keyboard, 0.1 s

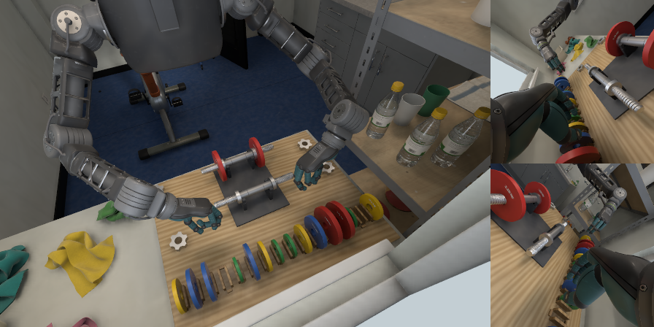R -152 623 286, 17 95 -25, 91 -6 40, 24, tips 15 28 124, 23 66 126, 6 66 125, -10 40 66. L 154 604 411, 4 96 -27, 92 6 39, 26, tips 15 -26 125, 23 -68 126, 6 -68 125, -10 -40 66. Base. Camera 788, -5 77 64, 100 7 0

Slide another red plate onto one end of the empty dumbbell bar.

R> f5 s26 k1 L> d13 f4 s19 k1 l1
